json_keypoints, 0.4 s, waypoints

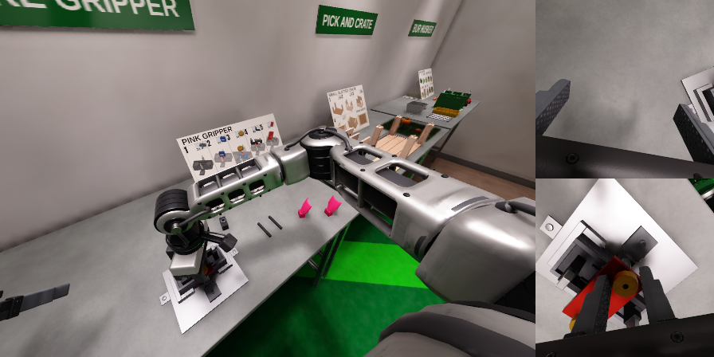R 374 17 83, 0 0 -100, -94 35 0, 31. L 410 296 176, 55 -20 -81, -34 -94 0, 110. Base. Camera 118 -37 525, 71 -34 -61, -43 -90 0
{"right": {"points": [374.3, 17.2, 202.7, 398.4, 8.6, 82.7, 350.1, 26.4, 82.8]}, "left": {"points": [343.4, 320.2, 272.7, 387.4, 235.1, 175.5, 431.9, 357.2, 175.7]}, "base": [0.0, 0.0, 0.000]}

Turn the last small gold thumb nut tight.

{"right": {"points": [373.9, 17.2, 202.2, 390.5, 11.4, 82.2, 357.3, 23.8, 82.2]}, "left": {"points": [343.3, 320.3, 272.6, 387.2, 235.2, 175.4, 431.8, 357.3, 175.5]}}
